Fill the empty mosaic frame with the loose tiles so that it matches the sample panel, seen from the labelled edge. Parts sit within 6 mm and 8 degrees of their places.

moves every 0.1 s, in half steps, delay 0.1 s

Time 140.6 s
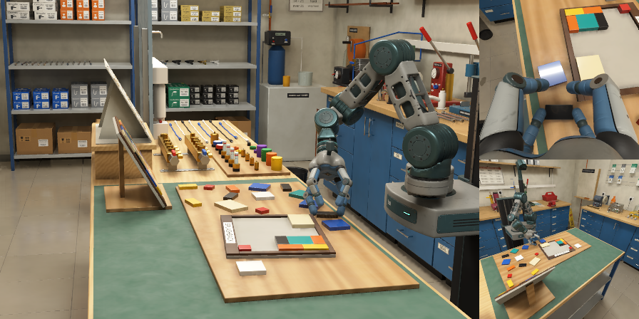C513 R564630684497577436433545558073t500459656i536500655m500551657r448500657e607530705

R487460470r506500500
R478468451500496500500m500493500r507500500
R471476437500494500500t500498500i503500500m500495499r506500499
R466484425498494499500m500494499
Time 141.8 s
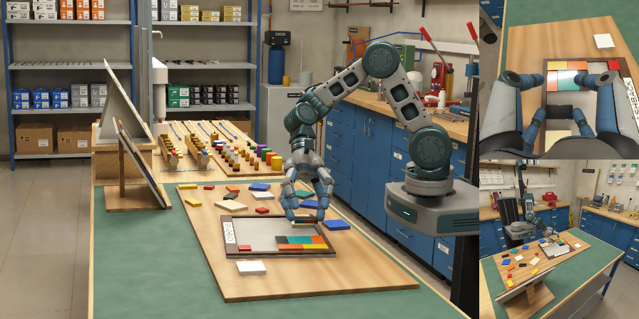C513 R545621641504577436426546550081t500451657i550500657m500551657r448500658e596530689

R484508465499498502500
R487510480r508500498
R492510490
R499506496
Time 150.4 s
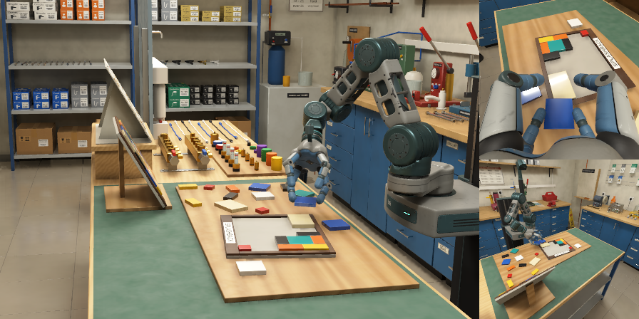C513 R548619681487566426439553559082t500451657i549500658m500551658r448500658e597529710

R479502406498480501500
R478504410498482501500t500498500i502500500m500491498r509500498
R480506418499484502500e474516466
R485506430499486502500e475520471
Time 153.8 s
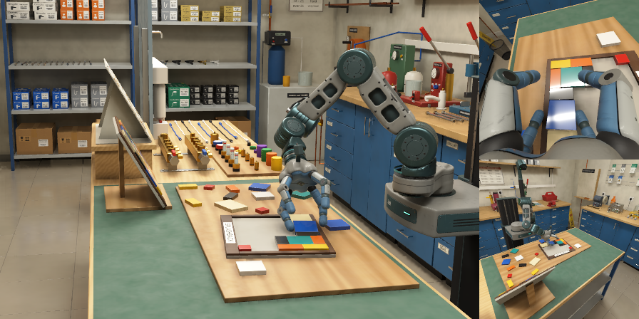C513 R546625646514566426434562542099t500441657i559500658m500559658r442500657e581536698

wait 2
R492484498
R486470498m500498500
R494472507502500499500
R511480515506498500500m500499500
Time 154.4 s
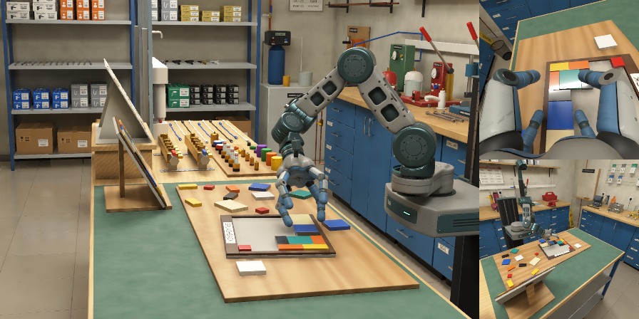C513 R545621646515566426434562543098t500441657i559500658m500558658r442500657e582535697

R526486525510498501500m500501500
R536492530514498502500m500501500
R534496529515496500500
R528498526513496499500
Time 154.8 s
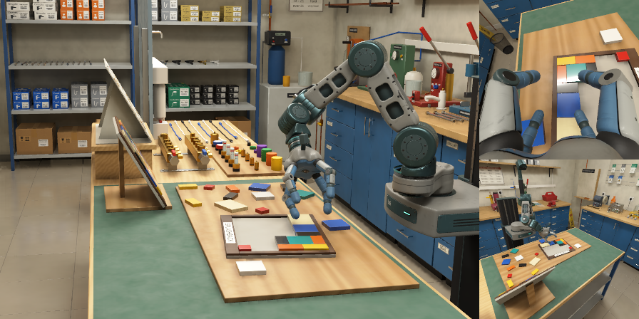C513 R551619651515572432433558547098t500441657i559500658m500558658r442500657e588530696

R520500520508498500500
R513500512506498500500
R507502504
hold
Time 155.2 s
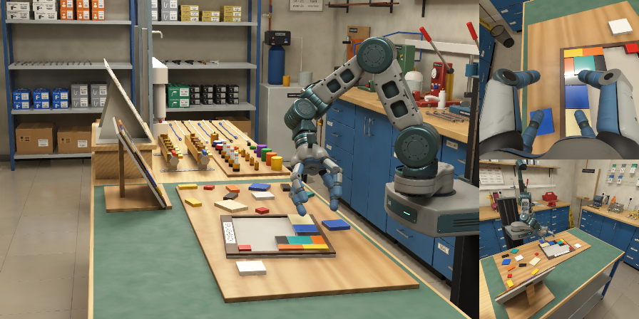C513 R555619655516576437433556549098t500441657i559500658m500558658r442500657e594528695

R500502500
hold
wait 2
R498510501
R498520501
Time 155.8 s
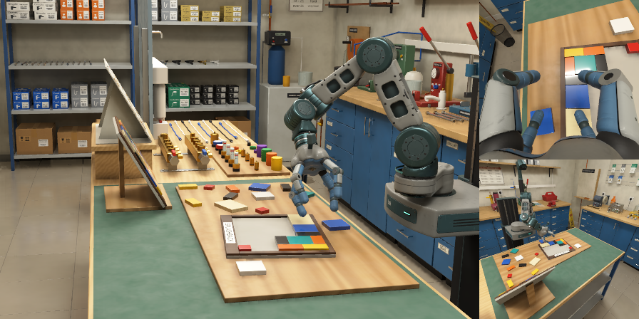C513 R555619655517576437433556549098t500441657i559500658m500558658r442500657e594528695

R500520500
R500514500
R499506496
R500502492e506506493
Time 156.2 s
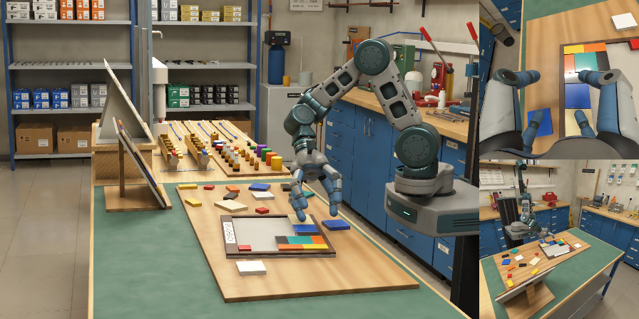C513 R555623655517576437433556549098t500441657i559500658m500558658r442500657e592529695

hold
R501500496
R498500499
hold
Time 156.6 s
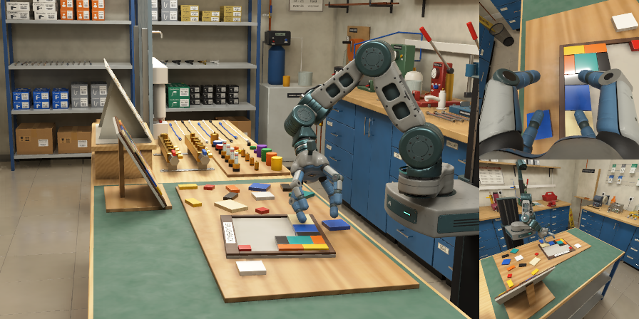C513 R555623654517576437433556549098t500441657i559500658m500558658r442500657e593530694

hold
R500484506
R498472514499502502500
R490478524499506502500
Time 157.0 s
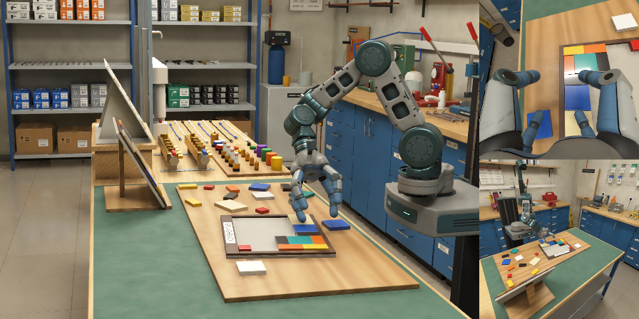C513 R554622654517576437433556549098t500441657i559500658m500558658r442500657e593530695

R479492534498512501500t500501500i499500500m500499500r501500500
R466498551498520501500t500504500i494500500m500494500r507500500
R460500568498526501500t500501500i499500500m500499500r501500500
R452500581497532503500t500501500i499500500
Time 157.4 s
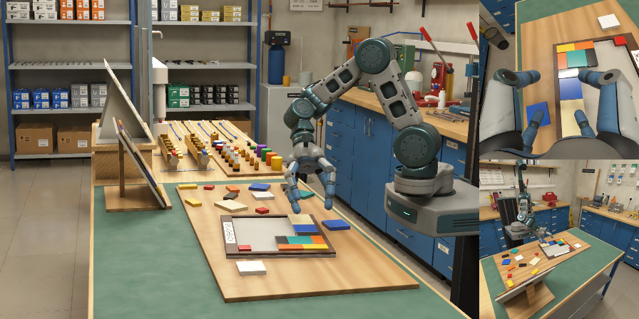C513 R550619662510575435437555554096t500442657i558500658m500557658r443500657e594528698

R444500587497534505500
R443500591497536505500
R445500591497536505500
R445500591498536506500
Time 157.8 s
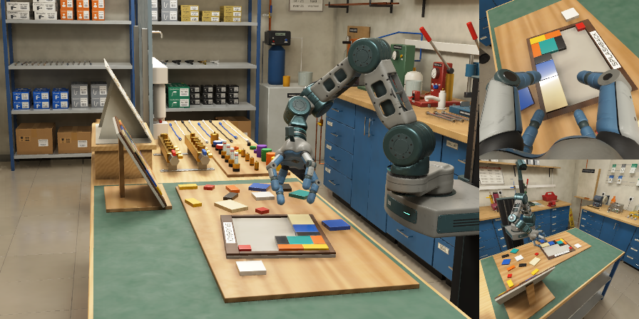C513 R538619680491574433450555567094t500443657i557500658m500557658r444500657e591529708

R446498589498536506500e493512542
R446498589498536506500e497514536
R446500589498536506500
R446500589498536506500
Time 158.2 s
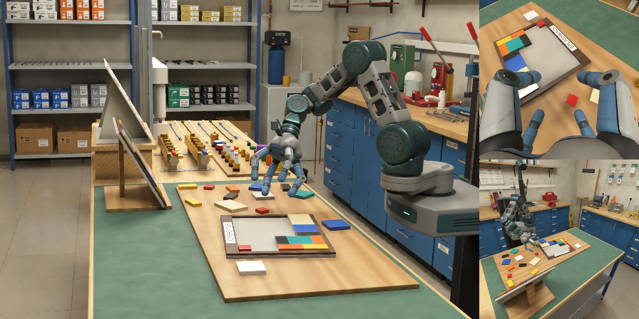C513 R526619700470572437468555577094t500443657i557500658m500557658r444500657e589531717

R446500589500536506500
R446498589500536506500
R446500589500536506500
R448502590500536506500
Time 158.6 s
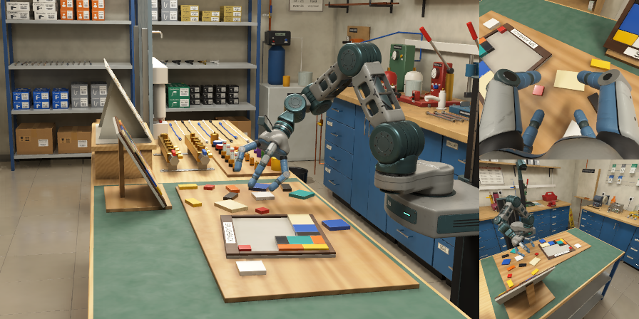C513 R513619720452570447487554583094t500443657i557500658m500557658r444500657e587533725

R448504590502536507500
R448506590502536507500
R449508586502534507500
R456510573503530505500
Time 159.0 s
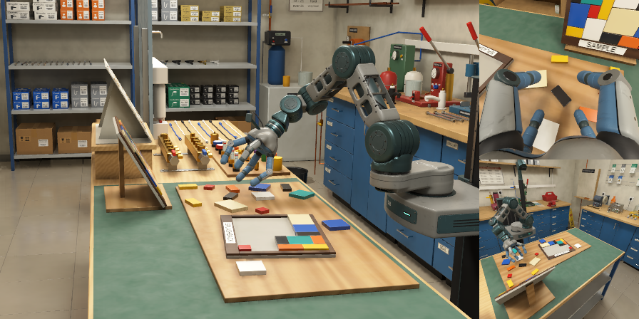C513 R502620740437568462507554584094t500443657i557500658m500557658r444500657e584536732

R467510557503524505500e489518510
R478510538501516502500
R486510521501510502500
R493510511
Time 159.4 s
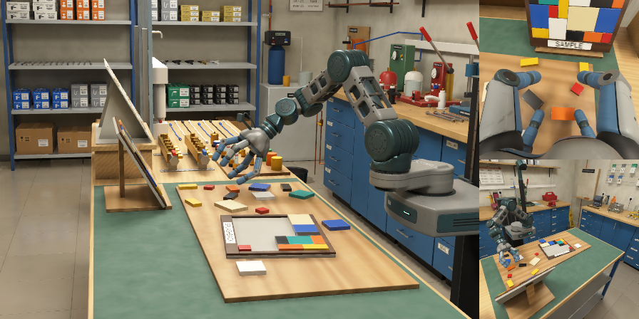C513 R494622754430566474520553582094t500443657i557500658m500557658r444500657e582539736

R498506501
hold
hold
R504508491500502500500
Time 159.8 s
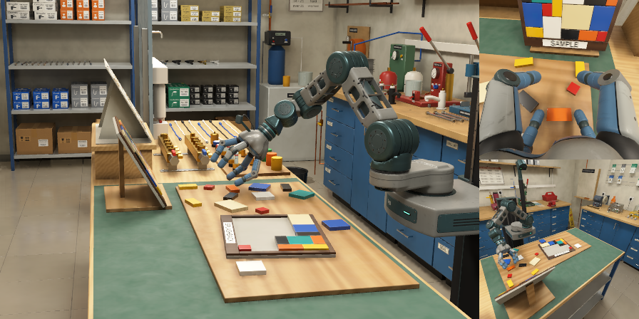C513 R493623755429566476522553582094t500443657i557500658m500557658r444500657e581540736

R510516484500504500500
R507520487
R503520497
R499520502
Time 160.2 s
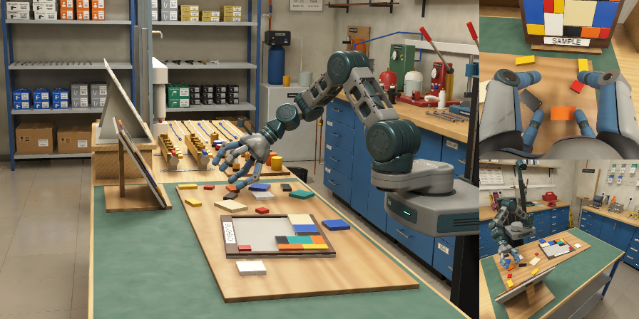C513 R494626753428566477523553582094t500443657i557500658m500557658r444500657e582540735

R501520498
R499520496
R498522493t500505500i495500500m500497501r505500500
R498522491
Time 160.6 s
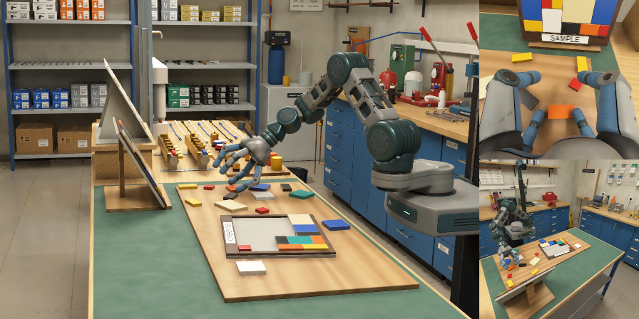C513 R495628754428566479523552582087t500443657i557500658m500550656r444500657e581541736

R499522489t500505500i495500500
Rt500505500i495500500r505500500
R498514491t500502500i497500500m500504502r503500500
Rt500507499i488500498m500497500r511500498
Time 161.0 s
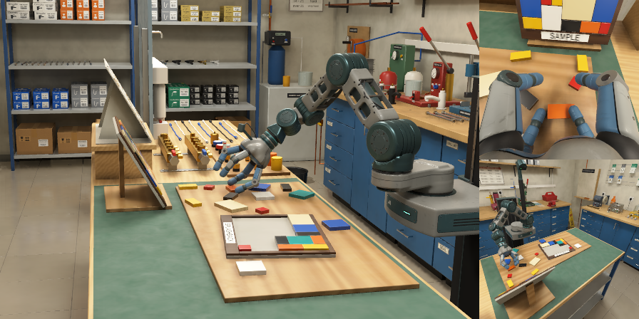C513 R495629754428566479523551583072t500449657i552500658m500540655r448500657e581541736

Rt500512497i480500495m500490498r519500496
R498508493t500501500i499500500m500512503r501500500
R499490496m500518504r495500502
R501472496m500523505
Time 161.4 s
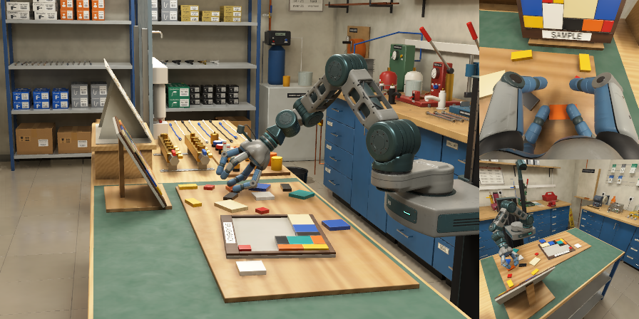C513 R494630753428566478523552582055t500458656i538500655m500532654r462500655e580542736

R502464484m500520503r495500501
R501462463500502500500m500508500
R503466439500504500500m500497499
R505474419500504500500t500498500i503500500m500495499r498500500
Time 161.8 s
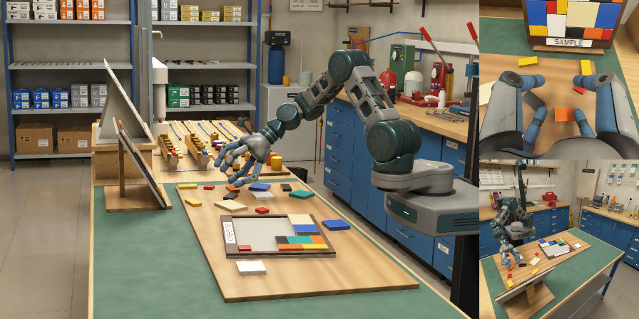C513 R494623749428566478524553582084t500452657i547500657m500555659r453500657e583537731

R504484404500504500500m500495499
R506492396500506500500i502500500
R507496392500506500500
R507498392501506498500
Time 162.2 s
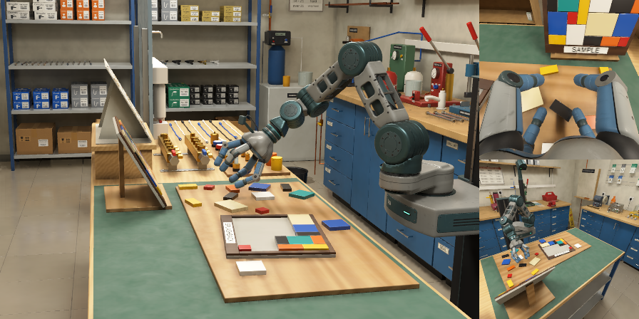C513 R495620729427566481526553580080t500451657i549500657m500550657r451500657e588531716

R505498392501506498500e528492425
R506500390500506500500
R508498390500506500500
R507500392500506500500t500498500i502500500m500501500r498500500
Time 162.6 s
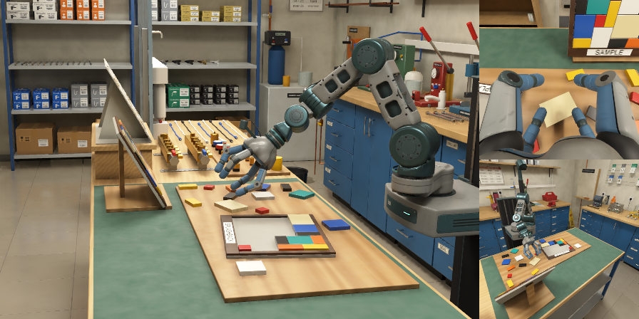C513 R497619706427566484530553579080t500451657i549500657m500550657r451500657e594529700

R505500392500506500500
R507500392502506501500
R507498392502506501500
R507498392500506500500
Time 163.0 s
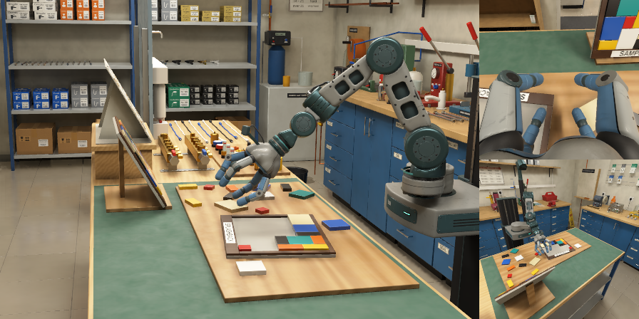C513 R498619683426566487534553578082t500449657i551500657m500550657r450500657e599528687

R506500390500506500500
R505500392500506500500
R507502392500506500500
R507504394502506501500
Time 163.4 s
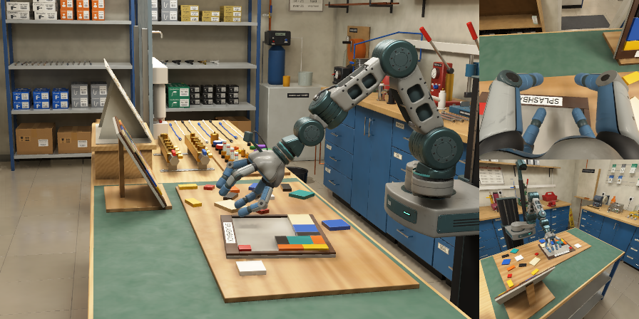C513 R499619659426566490537553576083t500449657i551500657m500551657r449500657e602529674

R507506403502506501500
R507508417500504500500
R503508439500504500500
R503508457
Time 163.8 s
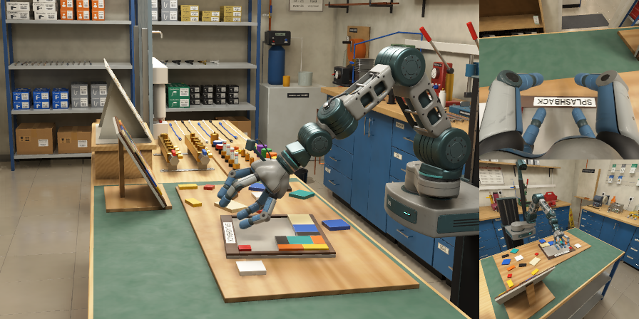C513 R501620638425566493540553575083t500449657i551500657m500551657r449500657e602533663

R501510473
R502510486
R502508494
R501504498
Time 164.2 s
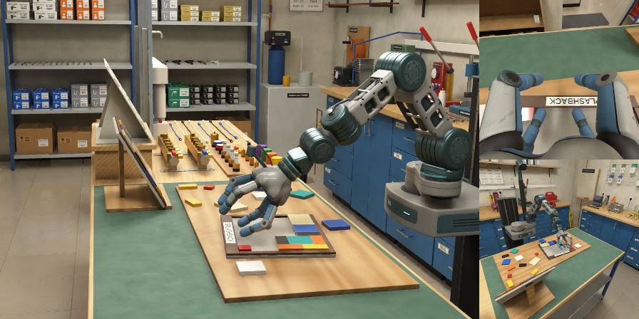C513 R501623632425566494541553574083t500449657i551500657m500551657r449500657e602536658

R500502500
hold
hold
R495488517
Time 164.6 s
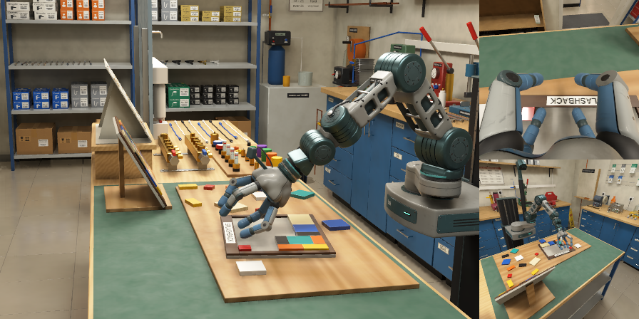C513 R501623631425566494541553574083t500449657i551500657m500551657r449500657e601536658

R492478537500498500500t500494500i506500500m500506500r494500500
R492478562e509482537
R492484579500496500500e507482545
R493492591500494500500
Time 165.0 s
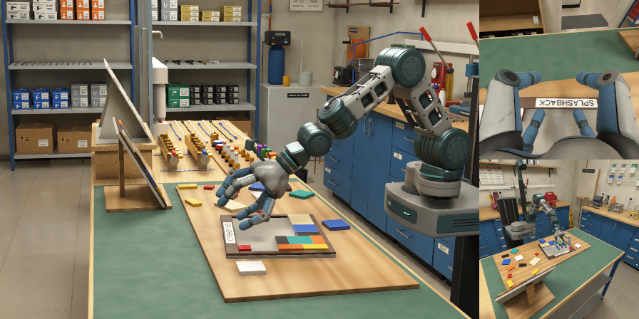C513 R500620641425566493540553575092t500444657i555500657m500555657r445500657e602533663

R492496601500494500500
R491498605498494499500
R494498604498494499500
R493500606500494500500
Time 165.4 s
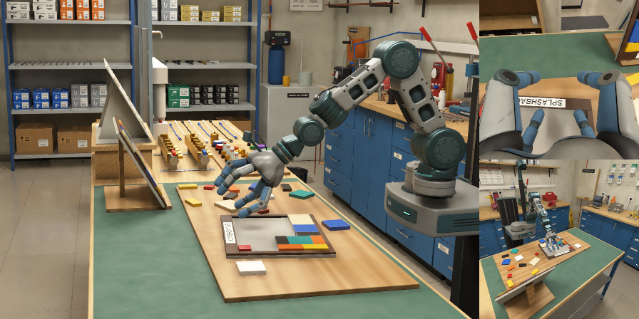C513 R498618662425566490537553576094t500443657i557500657m500556657r444500657e602529674

R491500605500494500500
R492500603499494498500
R494500604499494498500
R493500606500494500500
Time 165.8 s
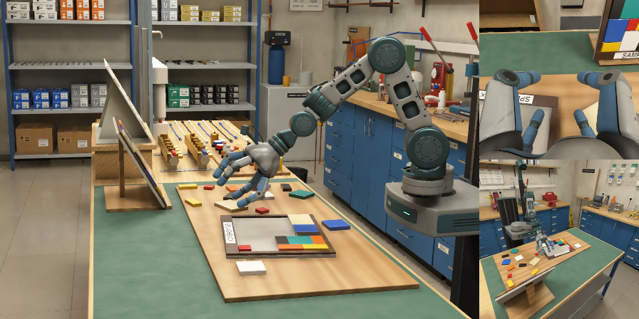C513 R497618685426566487533553578094t500443657i557500657m500556657r444500657e599527687

R493502606500494500500e477512558
R491502605500494500500e476514560
R494500604500494500500
R491500605498494499500
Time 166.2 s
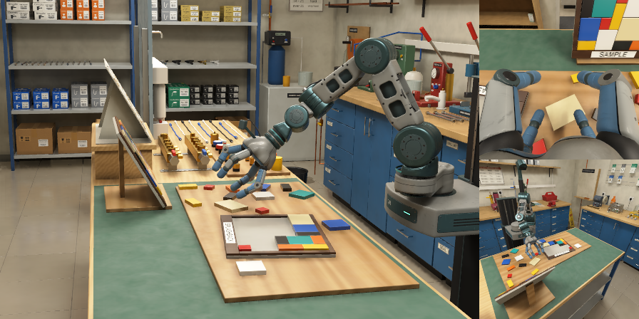C513 R496618707427566484530553580094t500443657i557500657m500556657r444500657e594529699

R494502604498494499500
R494502604500494500500
R494504604500494500500
R494508604498494499500
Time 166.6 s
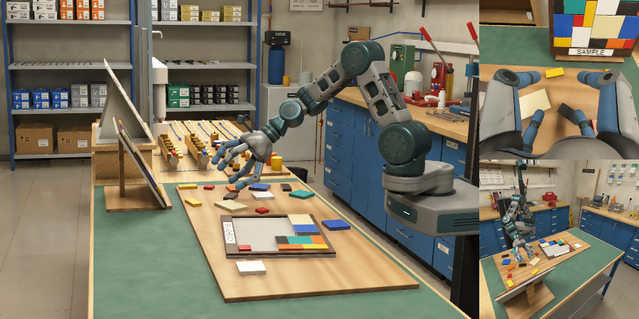C513 R494619730428566480526553581094t500443657i557500657m500556657r444500657e588531714

R492508601498494501500
R494510587499496502500
R497510567500496500500
R497510543
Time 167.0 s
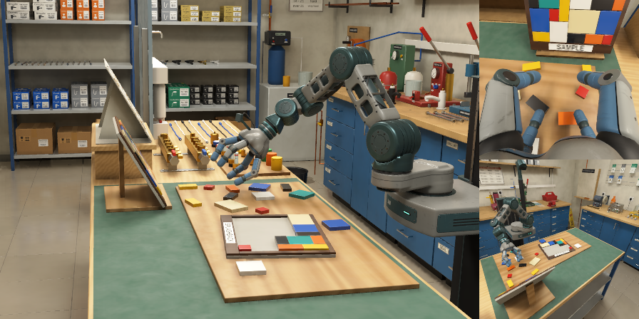C513 R493621750428566477523553581094t500443657i557500657m500556657r444500657e583536730

R497510528
R499510512
R499506502
hold
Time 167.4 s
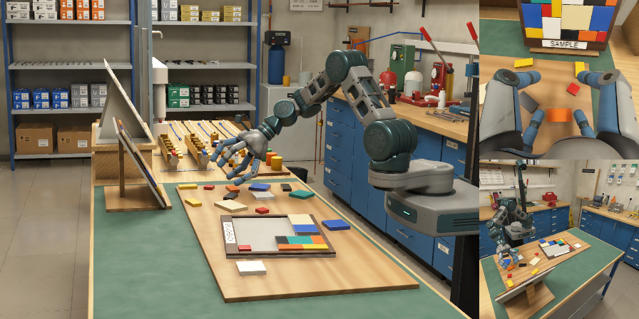C513 R493623755429566476522553582094t500443657i557500657m500556657r444500657e581539736

hold
hold
R503514497500498500500
R504526491500496500500
R503528495
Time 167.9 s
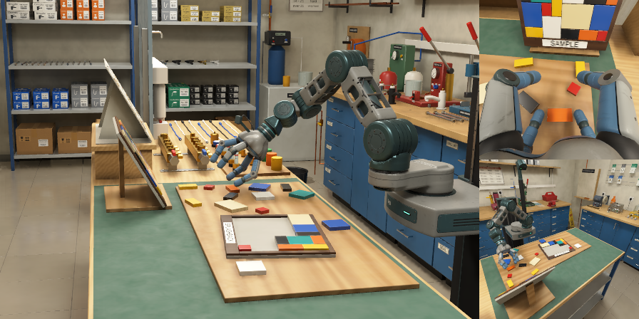C513 R493624754429566476522553582094t500443657i557500657m500556657r444500657e580539737

R501522498
R501516498
R501514498500500500500t500505500i495500500m500495500r505500500
R501514496m500495501
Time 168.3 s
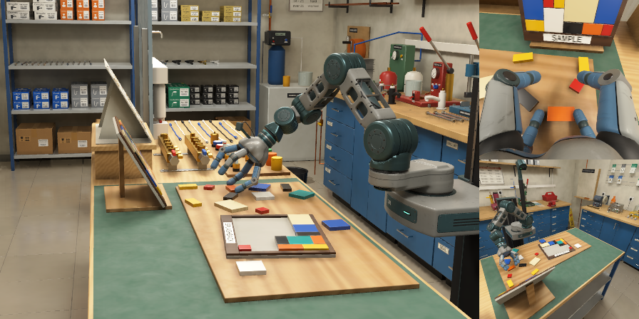C513 R493628754429566476521553582091t500443657i557500657m500553657r444500657e579541738

R500514494t500505500i495500500m500496501r505500500
Rt500505500i495500500r505500500
Rt500500501i499500500m500501501r501500500
R498510493t500505500i492500499m500493500r509500499
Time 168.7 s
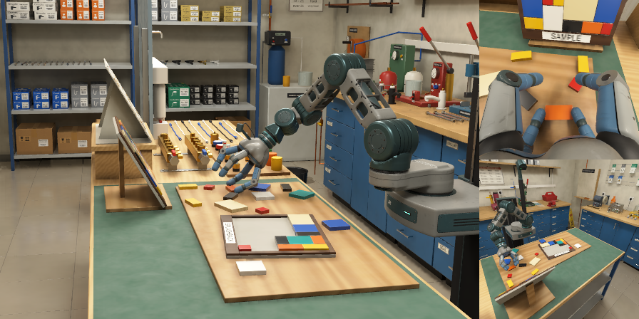C513 R494629754429566477521552583079t500449657i551500657m500547656r447500657e579542738

Rt500510498i483500496m500483497r519500496
Rt500516495i475500493m500475493r528500493
R498506493t500510497i483500496m500479495r524500495
R498500493t500493502i511500503m500505501r504500500
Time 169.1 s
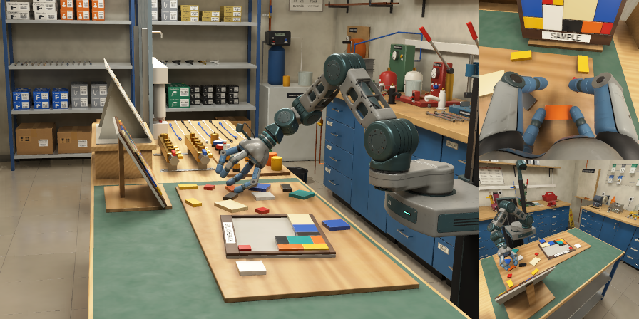C513 R494630755429566477521552583063t500461654i533500653m500543656r449500657e579542738

R500488494m500506502r505500501
R500476492t500491503m500506502e510496486
R499464479r504500500e516486471
R502462461500502500500m500501500r502500500
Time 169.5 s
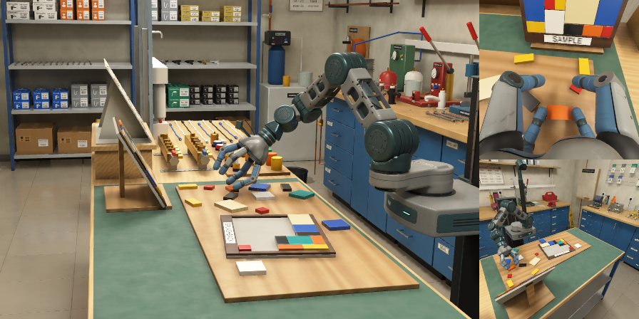C513 R493626753429566476521553582078t500452657i546500657m500550658r453500658e580541737

R503468439500504500500m500498499r500500499
R506476421500506500500t500498500i502500500m500499499r497500500
R506484404500506500500
R507492394500506500500
